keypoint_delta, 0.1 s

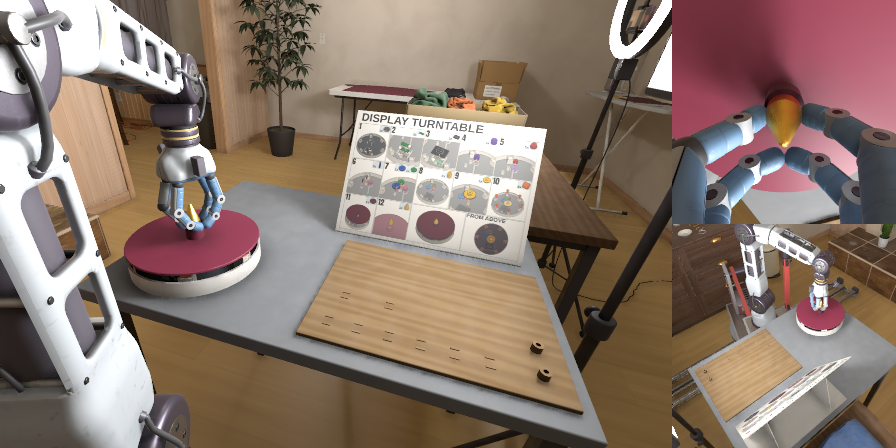R -252 313 566, 3 100 -2, 64 0 77, 22, tips 18 -19 147, 18 20 146, -18 7 143, -18 -7 143. Base. Camera 1168, 2 48 88, 100 -5 0

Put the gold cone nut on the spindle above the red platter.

R494501496498500520495500474t500510497i500486495m500499500r500501500 B500500500
